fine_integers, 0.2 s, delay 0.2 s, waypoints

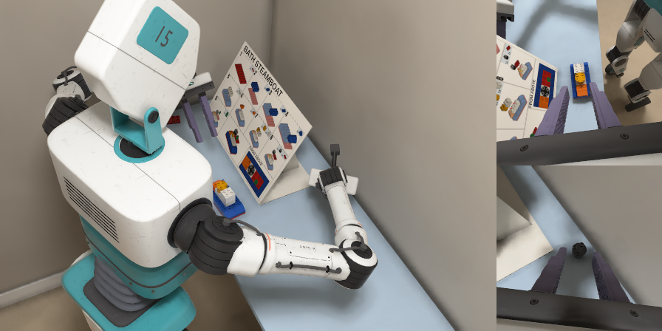R 629 -131 65, 57 31 -76, 48 -88 0, 47. L 413 180 194, -16 -62 -77, -97 25 0, 37. Base. Camera -416 -739 1433, 50 45 -74, 69 -72 2
62873,-13093,6482,-27136,-6896,-9985,4651,41331,18002,19383,15554,-19997,5630,3681,0,0,0

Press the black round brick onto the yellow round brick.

65449,-11735,3082,-27142,-6909,-9974,4651,41305,17907,19438,15565,-20029,5601,3681,-29,1,-2
